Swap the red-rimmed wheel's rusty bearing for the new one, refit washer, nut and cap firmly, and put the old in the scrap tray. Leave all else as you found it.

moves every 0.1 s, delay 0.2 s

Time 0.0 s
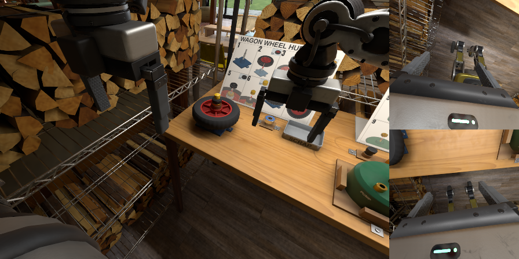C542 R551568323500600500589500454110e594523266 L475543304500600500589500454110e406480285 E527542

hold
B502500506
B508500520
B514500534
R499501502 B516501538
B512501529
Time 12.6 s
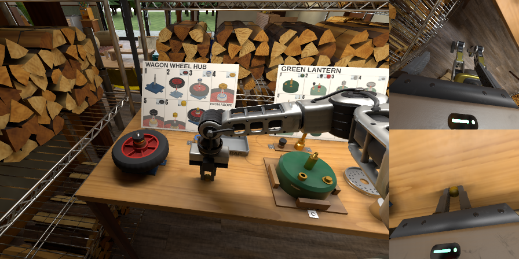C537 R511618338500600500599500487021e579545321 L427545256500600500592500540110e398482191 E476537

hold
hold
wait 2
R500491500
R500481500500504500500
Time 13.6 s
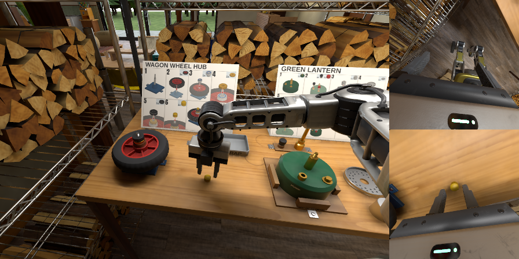C537 R511608338500600500590500457040e580542321 L427545256500600500592500540110e398482191 E476537

R493465502500554500500e496487503
R491466503500554500500e493486504
R487467505500554500500e487486506
R483469506500553500500e483487506
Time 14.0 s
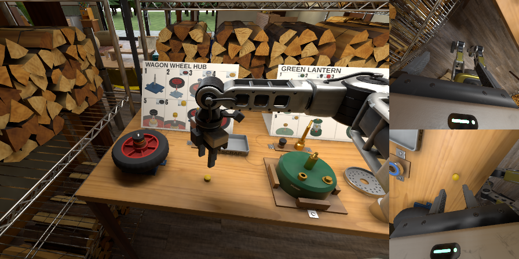C537 R509594339500600501542501409040e579538322 L427545256500600500592500540110e398482191 E476537

R479473507500553500500e479487507
R475477509500554501500
R471484511500554500500
R467490512500554500516
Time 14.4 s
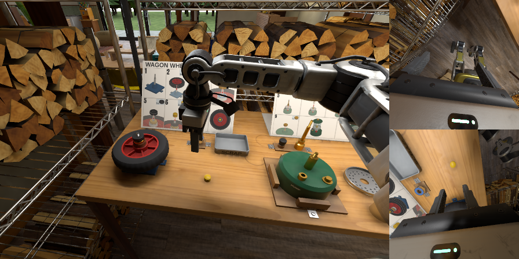C537 R501582342500600501465500406040e572532325 L427544256500600500592500540110e398482191 E476537

R466495512500553500500
R466498512500553500500
R466500512500554500500
R466501513501554500500
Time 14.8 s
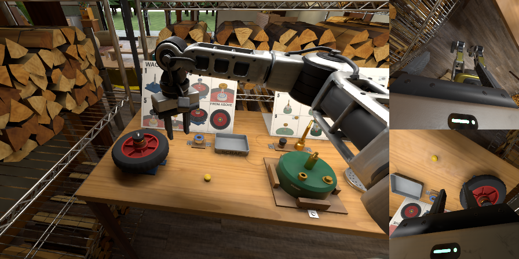C537 R485578348500600500405500468040e554530328 L427544256500600500592500540110e398482191 E476537

R466501513501554501500
R466501512501553501500
R466502512500553500500
R466504512500553500500
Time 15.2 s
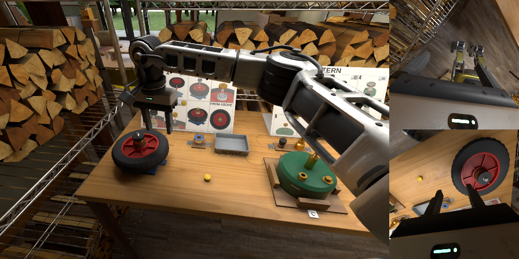C537 R473578352500600500407500537056e542529328 L427544256500600500592500540110e398482191 E476537

R467508512500554500500
R470512511501552500500
R479520508501541500500
R490526504501528501500
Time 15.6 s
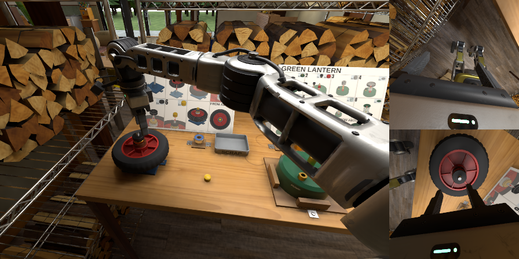C537 R458580358500600499461501592056e523530323 L427544256500600500592500540110e398482191 E476537

R497524502501515501500
R499516501
R499508500
R500503500500500500460
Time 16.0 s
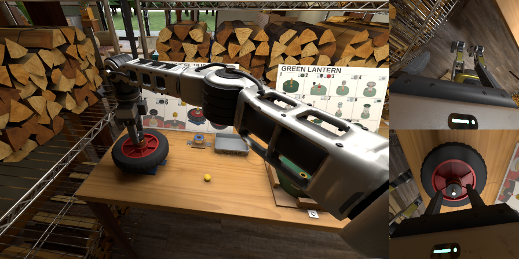C537 R454590359500600500496500600056e514535319 L427544256500600500592500540110e398482190 E476537

R501500500500500500460
R500500500500500500460
R500500501500500500490
R500500501500500500490
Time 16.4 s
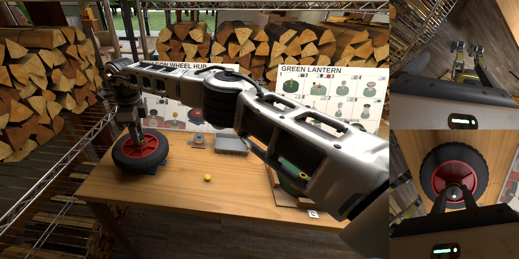C537 R454591359500600500496500600036e515535319 L427544256500600500592500540110e398482191 E476537

R500500501500500500490
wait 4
R500500501500475500500
R500499501500450500500
R500499501500440500500
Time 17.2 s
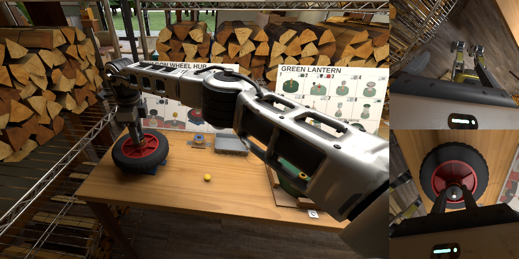C537 R454591359500600500493500600036e514535319 L427544256500600500592500540110e398482191 E476537

R500499501500440500500
R500499501500439500500
R500499501500439500500
R500499502501439500500
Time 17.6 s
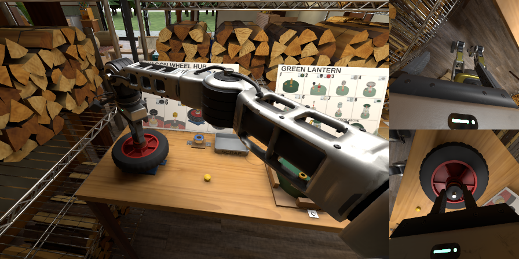C537 R454591359500600500420500559036e514535319 L427544256500600500592500540110e398482191 E476537

R500499502501439500500
R500499502501439500500
R499499502501439500500
R499499502501439500500
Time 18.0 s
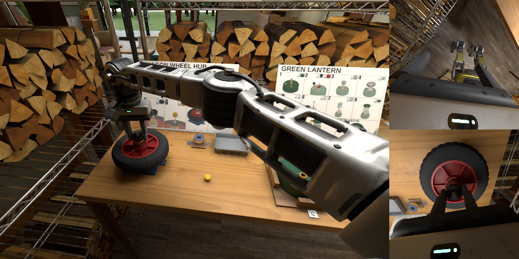C537 R454591359500600500401500485036e514535319 L427544256500600500592500540110e398482191 E476537

R499499502501439500500
R499499501501439500500
R499499501500439500500
R499499501500439500500
